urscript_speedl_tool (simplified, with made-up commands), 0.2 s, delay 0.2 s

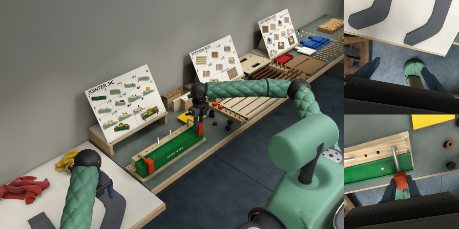R 111 1123 1501, 0 100 0, 72 0 69, 29. L -301 991 847, 0 100 0, 72 0 70, 110. Base. Camera 1264, -2 58 82, 100 3 0

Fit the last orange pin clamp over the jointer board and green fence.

right: speedl(in_tool([0.000, 0.000, 0.000, 0.00, 0.00, 0.00]), a=5)
right: rq_move(220)
left: speedl(in_tool([0.000, 0.000, 0.000, 0.00, 0.00, 0.00]), a=5)
left: rq_move(0)
set_base([0.000, 0.000, 0.00])
